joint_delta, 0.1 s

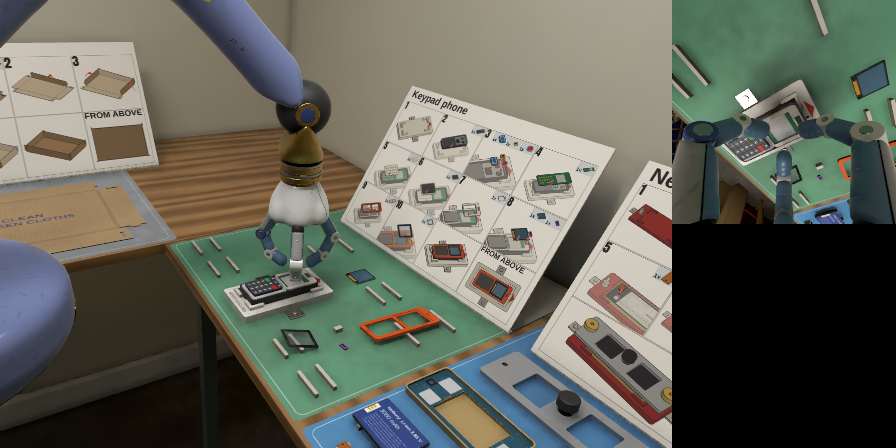R joints -18 42 -24 101 24 43 40, 538 4 863, 0 0 -100, 53 -85 0, 35, tips 0 -26 133, 22 13 132, -22 13 132. Torso joints 540. Camera 205 -632 1293, 48 76 -44, 86 -50 7

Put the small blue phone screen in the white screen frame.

R498496498499497506502501i500500500m500500500
